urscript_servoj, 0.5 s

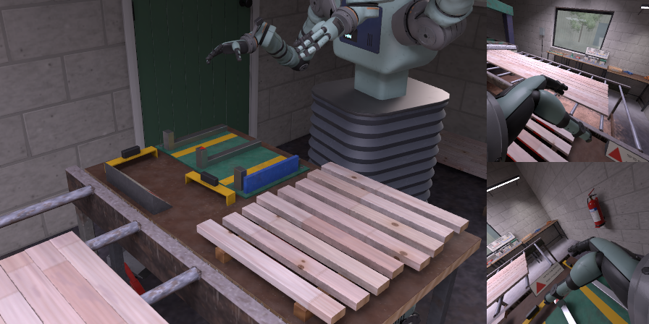R joints -5 36 -1 143 35 -61 121, 421 -226 290, 60 75 -28, 76 -64 -7, 81, tips 13 -10 103, 18 89 104, 3 90 105. L joints -20 146 34 143 -157 79 -11, 442 227 429, 77 -36 -53, -46 -88 -8, 81, tips 13 10 103, 18 -89 104, 3 -89 105. Torso joints 307. Base. Camera 1069 1178 705, -41 -80 -45, -89 45 1
servoj([-0.0902, 0.6260, -0.0128, 2.4934, 0.6079, -1.0615, 2.1174]) # right
rq_move(0) # right
set_thumb([0.013, -0.010, 0.103]) # right
set_index([0.018, 0.089, 0.104]) # right
set_middle([0.003, 0.090, 0.105]) # right
servoj([-0.3519, 2.5460, 0.5961, 2.4895, -2.7455, 1.3850, -0.1972]) # left
rq_move(0) # left
set_thumb([0.013, 0.010, 0.103]) # left
set_index([0.018, -0.089, 0.104]) # left
set_middle([0.003, -0.089, 0.105]) # left
set_torso([0.307])
set_base([0.000, 0.000, 0.0000])

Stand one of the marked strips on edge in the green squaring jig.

servoj([-0.0804, 0.6349, 0.0032, 2.5147, 0.6275, -1.0885, 2.1334]) # right
servoj([-0.2949, 2.4941, 0.6263, 2.5123, -2.7064, 1.4279, -0.2751]) # left
set_torso([0.282])
set_base([0.000, 0.000, -0.0002])
